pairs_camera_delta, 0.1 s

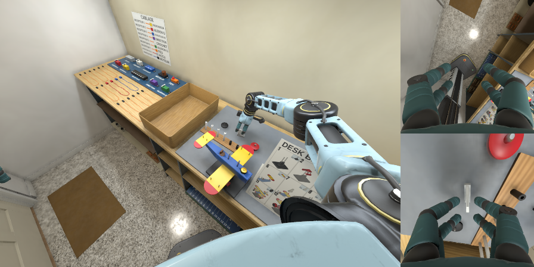R 240 -27 835, -8 60 79, -42 70 -58, 24, tips 19 -20 131, 19 20 131, -19 20 131, -19 -20 131. L -441 116 273, 0 63 77, 27 -74 61, 56, tips 19 36 131, 19 -36 131, -19 -36 131, -19 36 131. Base. Head -21 50. Camera 699, 0 -64 -77

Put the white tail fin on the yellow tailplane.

R: position x=+1 y=+9 z=+10 rotation rx=-0.1 ry=+0.0 rz=+0.0 grip=+1 thumb thumb_x=+0 thumb_y=+0 thumb_z=+0 index index_x=+0 index_y=+0 index_z=+0 middle middle_x=+0 middle_y=+0 middle_z=+0 ring ring_x=+0 ring_y=+0 ring_z=+0 | L: position x=+0 y=+0 z=+0 rotation rx=+0.0 ry=+0.1 rz=-0.1 grip=+1 thumb thumb_x=+0 thumb_y=+1 thumb_z=+0 index index_x=+0 index_y=+0 index_z=+0 middle middle_x=+0 middle_y=+0 middle_z=+0 ring ring_x=+0 ring_y=+1 ring_z=+0
